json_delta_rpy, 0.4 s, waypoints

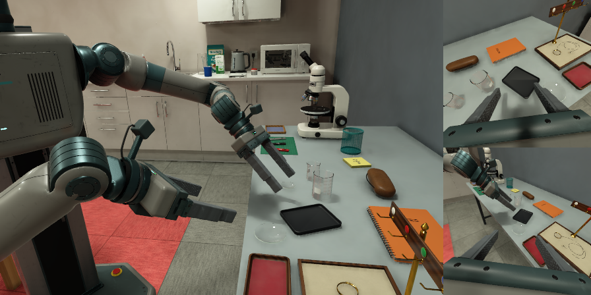R 621 153 169, 9 83 -55, 99 -15 -6, 103. L 611 446 99, 70 13 -71, 19 -98 0, 93. Camera 977 -180 466, -65 68 -35, 73 68 -4

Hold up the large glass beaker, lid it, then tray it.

{"right": {"position": {"x": 15.5, "y": 129.0, "z": -97.6}, "rotation": {"roll": -17.5, "pitch": -0.3, "yaw": -11.8}}, "left": {"position": {"x": 1.7, "y": 134.9, "z": 8.1}, "rotation": {"roll": 1.8, "pitch": -8.9, "yaw": -3.8}}}
